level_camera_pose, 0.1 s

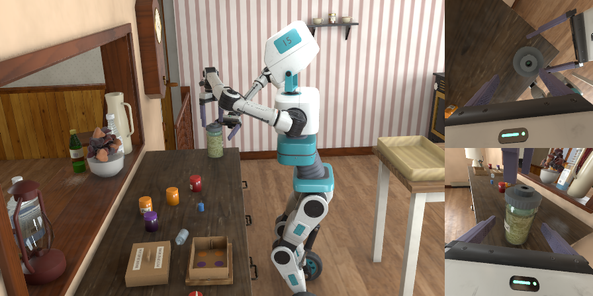R -55 735 2186, -47 37 -80, -86 0 51, 128. L -82 630 2109, -1 100 0, 71 0 70, 112. Base. Camera 837, -2 35 94, 100 5 0
R486684796453537420414500551128 L480657777499600500571500570112 B500500500

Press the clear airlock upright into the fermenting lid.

R489683801453537420414500551128 L478656763500600500571500570072
